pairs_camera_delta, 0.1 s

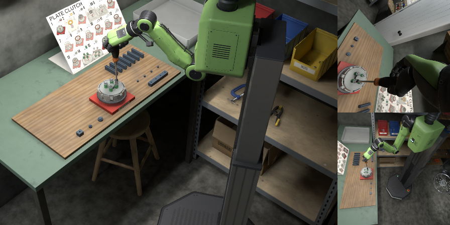R -224 -271 1953, -24 23 94, -93 21 -29, 26, tips 15 24 124, 24 64 125, 7 66 125, -10 42 57. Base. Camera 2317, 4 -73 -69

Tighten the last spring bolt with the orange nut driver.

position x=+0 y=+0 z=+0 rotation rx=-4.3 ry=+3.9 rz=+1.5 grip=-15 thumb thumb_x=+3 thumb_y=+31 thumb_z=-12 index index_x=-3 index_y=-15 index_z=-5 middle middle_x=-1 middle_y=-15 middle_z=-6 ring ring_x=+0 ring_y=+0 ring_z=-1 | base forward=+0 left=+0 turn_left=+0.0
